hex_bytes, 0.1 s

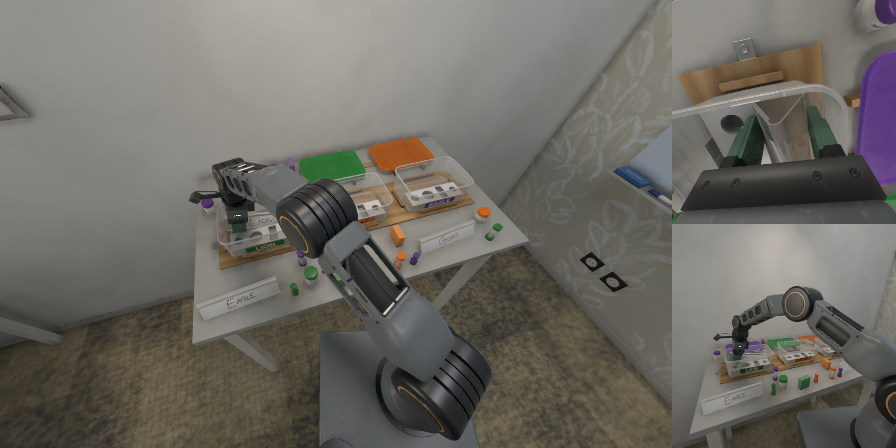R -296 592 475, -22 98 2, -29 -8 95, 53. Base. Head -2 52. Camera 642, 0 79 61, 100 0 0

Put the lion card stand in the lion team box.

80080080080080080045E800800800800800
